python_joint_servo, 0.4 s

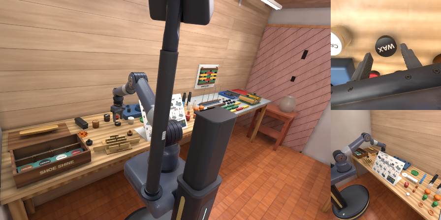R joints 3 68 46 0 65 -22, 682 -28 54, 0 0 -100, -33 94 0, 59. Torso joints 505. Base. Camera -440 472 688, 69 -61 -39, -61 -78 12
arm.servo_j([0.046, 1.195, 0.800, 0.000, 1.141, -0.384])
arm.gripper.move(0.059)
torso.move(0.505)
base.move(0.000, 0.000, 0.000)

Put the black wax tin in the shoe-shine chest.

arm.servo_j([0.046, 1.250, 0.799, 0.001, 1.086, -0.385])
